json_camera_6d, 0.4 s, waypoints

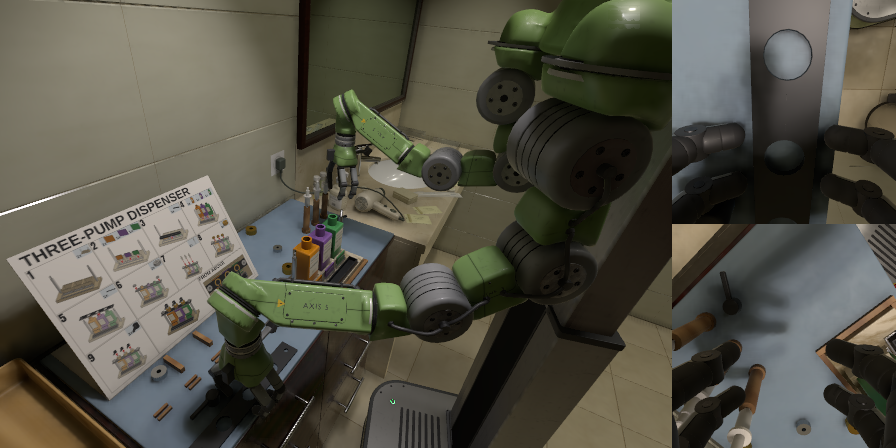R 14 -107 1066, -8 85 52, 39 51 -77, 60, tips 18 -38 146, 18 38 146, -18 38 146, -18 -38 147. L -168 332 656, -8 85 53, 87 32 -38, 49, tips 18 33 132, 18 -33 132, -18 -33 132, -18 33 132. Base. Camera 650, 8 -85 -52
{"right": {"position": [0.014, -0.107, 1.066], "rotation": [0.918, -0.142, 0.369, 0.387, 0.510, -0.768], "gripper": 0.060, "thumb": [0.018, -0.038, 0.146], "index": [0.018, 0.038, 0.146], "middle": [-0.018, 0.038, 0.146], "ring": [-0.018, -0.038, 0.147]}, "left": {"position": [-0.168, 0.332, 0.656], "rotation": [0.484, -0.431, 0.761, 0.871, 0.315, -0.376], "gripper": 0.049, "thumb": [0.018, 0.033, 0.132], "index": [0.018, -0.033, 0.132], "middle": [-0.018, -0.033, 0.132], "ring": [-0.018, 0.033, 0.132]}, "base": [0.000, 0.000, 0.000]}

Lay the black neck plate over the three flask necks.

{"right": {"position": [0.015, -0.108, 1.067], "rotation": [0.918, -0.143, 0.369, 0.388, 0.510, -0.768], "gripper": 0.060, "thumb": [0.018, -0.038, 0.146], "index": [0.018, 0.038, 0.146], "middle": [-0.018, 0.038, 0.146], "ring": [-0.018, -0.038, 0.147]}, "left": {"position": [-0.167, 0.334, 0.658], "rotation": [0.484, -0.430, 0.762, 0.871, 0.316, -0.375], "gripper": 0.044, "thumb": [0.018, 0.029, 0.131], "index": [0.018, -0.029, 0.131], "middle": [-0.018, -0.029, 0.131], "ring": [-0.018, 0.030, 0.131]}, "base": [0.000, 0.000, 0.000]}
